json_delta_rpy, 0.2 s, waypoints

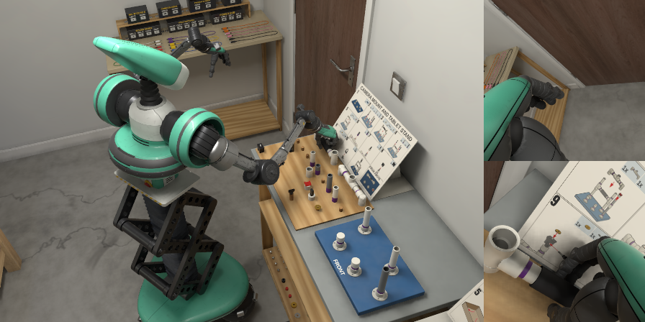R 625 -345 39, 0 0 -100, 82 -58 0, 27, tips 15 26 125, 24 68 125, 6 68 125, -10 40 66, -21 39 60. L 533 157 307, 0 0 -100, -100 0 0, 96, tips 15 12 123, 21 -106 124, 4 -106 125, -13 -107 122, -28 -104 102. Base. Camera -707 -1075 1298, 55 51 -66, 63 -77 -7

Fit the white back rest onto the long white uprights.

{"right": {"position": {"x": 0.1, "y": -0.1, "z": 0.2}, "grip": 0.21, "thumb": {"thumb_x": 0.5, "thumb_y": 4.8, "thumb_z": -1.0}, "index": {"index_x": 0.0, "index_y": -2.3, "index_z": -0.5}, "middle": {"middle_x": 0.0, "middle_y": -2.3, "middle_z": -0.5}, "ring": {"ring_x": -0.1, "ring_y": 0.0, "ring_z": -0.3}, "little": {"little_x": 0.3, "little_y": 0.0, "little_z": 0.0}}, "left": {"position": {"x": 0.0, "y": 0.1, "z": 0.0}}, "base": {"forward": 0.0, "left": 0.1, "turn_left": 0.0}}
